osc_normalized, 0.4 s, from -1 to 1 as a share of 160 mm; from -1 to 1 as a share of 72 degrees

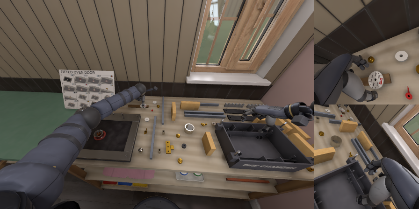R 508 -401 185, 0 0 -100, 82 57 0, 63, tips 15 8 124, 23 86 126, 6 86 125, -10 40 66, -21 39 60. L 741 221 47, 0 0 -100, -90 -44 0, 66, tips 15 -6 125, 24 -87 126, 6 -87 125, -10 -40 66, -22 -39 59. Base. Head 8 42. Camera 133 12 599, 73 11 -67, 14 -99 0

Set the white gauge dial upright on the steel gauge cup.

[0.000, 0.000, 0.000, 0.000, 0.000, 0.000, -0.32, 0.000, 0.000, 0.000, 0.000, 0.000, 0.000, 0.000, 0.000, 0.000, 0.000, 0.000, 0.000, 0.000, 0.000, 0.000, 0.000, -0.035, -0.032, 0.000, 0.000, 0.000, -0.38, 0.000, 0.000, 0.000, 0.000, 0.000, 0.000, 0.000, 0.000, 0.000, 0.000, 0.000, 0.000, 0.000, 0.000, 0.000, 0.000, 0.000, 0.000, 0.000, 0.000]
